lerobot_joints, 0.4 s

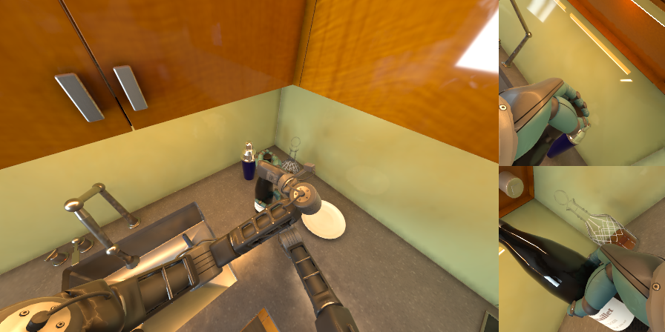R joints 53 -14 -85 28 -138 -25 -74, 616 274 123, -4 100 0, 100 4 0, 79, tips 15 4 124, 21 102 125, 4 94 126, -13 96 122. L joints 36 2 -27 91 -69 -103 143, 638 276 346, 85 50 -16, 51 -86 -1, 0, tips 16 -43 122, 24 -55 123, 7 -57 124, -10 -46 59. Torso joints 489. Base. Camera 225 50 741, 57 44 -70, 61 -79 0
{"right_j1.pos": 53.4, "right_j2.pos": -14.2, "right_j3.pos": -85.3, "right_j4.pos": 28.5, "right_j5.pos": -137.8, "right_j6.pos": -25.0, "right_j7.pos": -74.4, "right_grip.pos": 82, "right_thumb_x.pos": 14.9, "right_thumb_y.pos": 4.5, "right_thumb_z.pos": 124.2, "right_index_x.pos": 21.4, "right_index_y.pos": 102.3, "right_index_z.pos": 125.4, "right_middle_x.pos": 4.2, "right_middle_y.pos": 93.7, "right_middle_z.pos": 125.6, "right_ring_x.pos": -12.7, "right_ring_y.pos": 95.6, "right_ring_z.pos": 122.0, "left_j1.pos": 36.3, "left_j2.pos": 2.3, "left_j3.pos": -27.3, "left_j4.pos": 91.2, "left_j5.pos": -68.9, "left_j6.pos": -102.9, "left_j7.pos": 142.9, "left_grip.pos": 0, "left_thumb_x.pos": 15.7, "left_thumb_y.pos": -42.8, "left_thumb_z.pos": 121.8, "left_index_x.pos": 24.0, "left_index_y.pos": -54.9, "left_index_z.pos": 122.7, "left_middle_x.pos": 7.4, "left_middle_y.pos": -57.2, "left_middle_z.pos": 123.7, "left_ring_x.pos": -10.3, "left_ring_y.pos": -46.0, "left_ring_z.pos": 59.4, "t1.pos": 488.6, "forward.pos": 0.0, "left.pos": 0.0, "turn_left.pos": 0.0}

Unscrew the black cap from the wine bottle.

{"right_j1.pos": 53.4, "right_j2.pos": -14.4, "right_j3.pos": -85.1, "right_j4.pos": 28.1, "right_j5.pos": -137.7, "right_j6.pos": -24.9, "right_j7.pos": -74.5, "right_grip.pos": 66, "right_thumb_x.pos": 18.8, "right_thumb_y.pos": 50.7, "right_thumb_z.pos": 114.2, "right_index_x.pos": 20.4, "right_index_y.pos": 80.7, "right_index_z.pos": 129.4, "right_middle_x.pos": 4.0, "right_middle_y.pos": 80.1, "right_middle_z.pos": 124.2, "right_ring_x.pos": -12.5, "right_ring_y.pos": 91.5, "right_ring_z.pos": 122.5, "left_j1.pos": 47.7, "left_j2.pos": -8.9, "left_j3.pos": -18.5, "left_j4.pos": 65.9, "left_j5.pos": -84.3, "left_j6.pos": -115.3, "left_j7.pos": 152.2, "left_grip.pos": 0, "left_thumb_x.pos": 19.1, "left_thumb_y.pos": -68.9, "left_thumb_z.pos": 108.1, "left_index_x.pos": 21.1, "left_index_y.pos": -45.8, "left_index_z.pos": 118.6, "left_middle_x.pos": 5.5, "left_middle_y.pos": -45.6, "left_middle_z.pos": 116.9, "left_ring_x.pos": -10.1, "left_ring_y.pos": -44.2, "left_ring_z.pos": 59.1, "t1.pos": 488.4, "forward.pos": -0.2, "left.pos": 0.1, "turn_left.pos": 0.0}
